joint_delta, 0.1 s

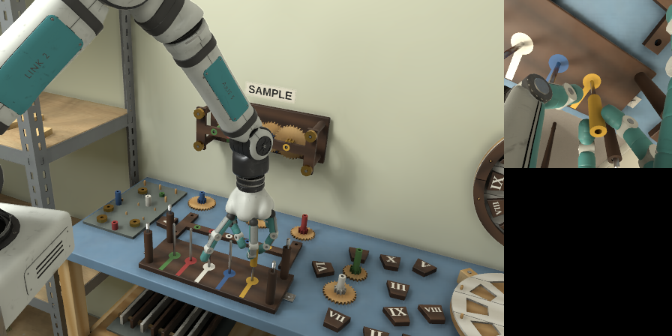R joints 46 38 108 -6 34 86, 408 -377 99, -4 -5 -100, -60 -80 6, 28, tips 0 -22 145, 101 -33 138, 14 17 146, -15 18 145, -102 -33 138. Torso joints 778. Base. Camera -422 -462 688, 90 10 -43, 14 -99 6

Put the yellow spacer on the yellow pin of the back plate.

R517529487561490433498t500500500i500500500m498500500r502500500l500500500 B500500500
